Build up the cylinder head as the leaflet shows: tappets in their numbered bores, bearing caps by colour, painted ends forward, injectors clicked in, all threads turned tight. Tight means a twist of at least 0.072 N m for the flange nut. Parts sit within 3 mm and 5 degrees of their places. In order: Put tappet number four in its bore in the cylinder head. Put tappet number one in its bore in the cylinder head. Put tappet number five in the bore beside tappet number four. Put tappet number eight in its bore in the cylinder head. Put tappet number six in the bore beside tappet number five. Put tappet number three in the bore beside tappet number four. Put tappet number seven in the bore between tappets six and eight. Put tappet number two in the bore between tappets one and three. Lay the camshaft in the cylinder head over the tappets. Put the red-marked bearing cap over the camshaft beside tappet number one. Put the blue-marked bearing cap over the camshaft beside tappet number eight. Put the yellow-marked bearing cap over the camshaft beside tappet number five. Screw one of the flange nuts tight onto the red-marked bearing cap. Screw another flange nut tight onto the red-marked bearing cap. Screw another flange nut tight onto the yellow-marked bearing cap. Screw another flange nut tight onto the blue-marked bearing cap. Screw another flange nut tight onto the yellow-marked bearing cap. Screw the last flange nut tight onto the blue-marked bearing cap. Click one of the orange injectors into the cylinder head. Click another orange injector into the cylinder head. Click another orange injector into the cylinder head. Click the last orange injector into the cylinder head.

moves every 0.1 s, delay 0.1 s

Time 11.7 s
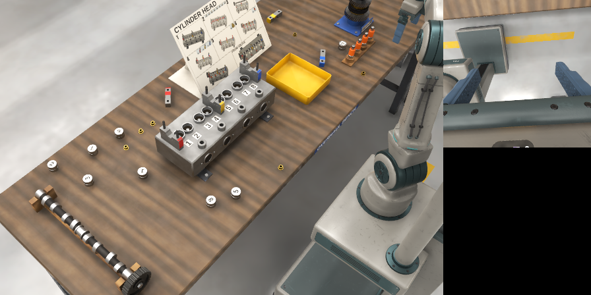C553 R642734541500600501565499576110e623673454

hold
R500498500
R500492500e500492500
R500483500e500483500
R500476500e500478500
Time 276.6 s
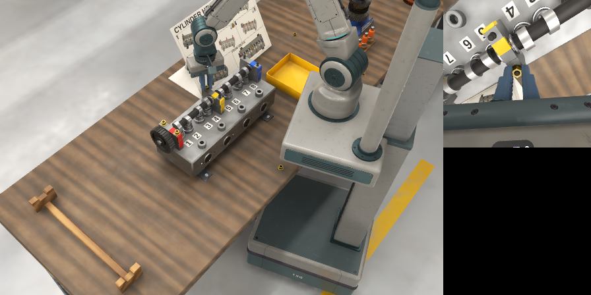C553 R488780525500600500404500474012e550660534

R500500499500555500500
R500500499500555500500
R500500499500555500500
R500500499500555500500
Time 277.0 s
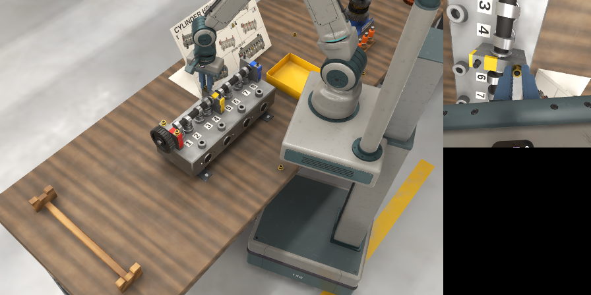C553 R488780525500600500414500551012e549659528

R499500499501555500500
R499500499501555500500
R499500499500555500500
R499500500500555500500
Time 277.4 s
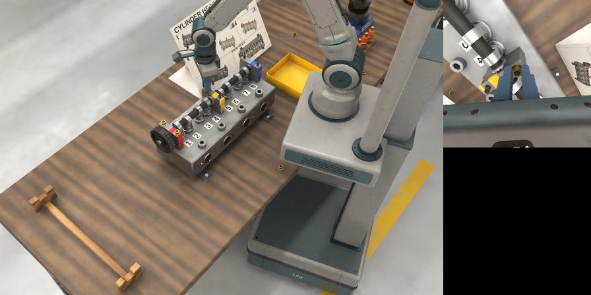C553 R488780525500600500487500599012e548658521

R499500500500554500500
R500500500501554500500
R500500500501555500500
R500500500501555500500
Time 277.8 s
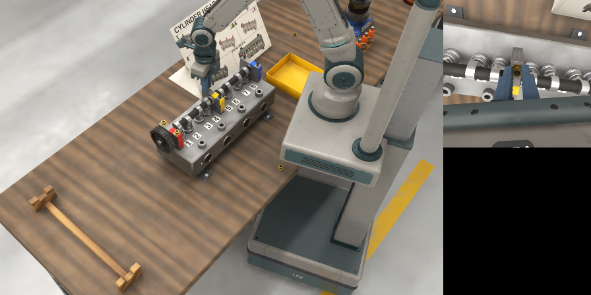C553 R488780525500600500553500585012e548658517

R500500500501555500500
R500500500501555500500
R500500500500555500500
R500500500500555500500
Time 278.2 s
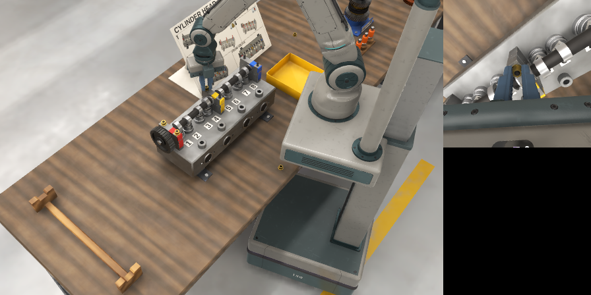C553 R488780525500600500598500520012e547658511

R500500500501555500500
R501500500501555500500
R501500500501555500500
R501500500500555499500
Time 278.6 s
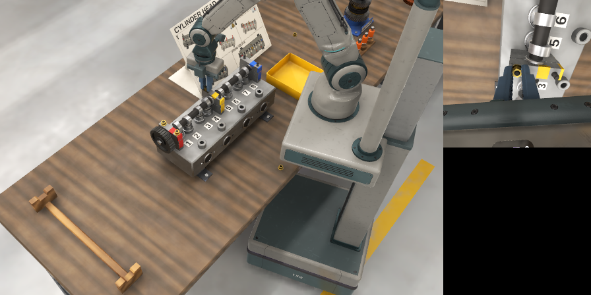C553 R488780525500600500577500436012e546659504

R501500500500554499500
R501500500501549499500
R501500500501543499500
R501500499501537500500
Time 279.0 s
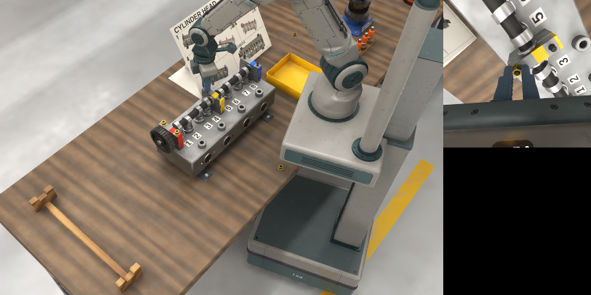C553 R488780525500600500515500401012e545660499

R501500499500531500500
R501500499500524500500
R501500499500519499500
R501500499500513499500
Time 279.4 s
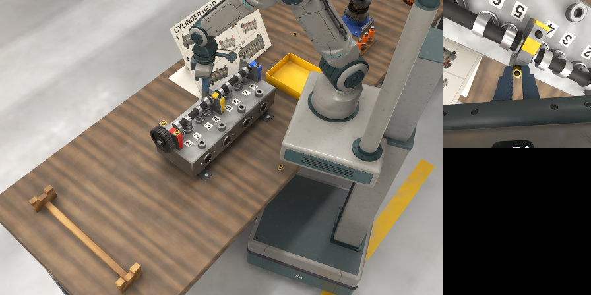C553 R488780525500600500479500402012e544661495

R501500499500508500500
hold
hold
hold
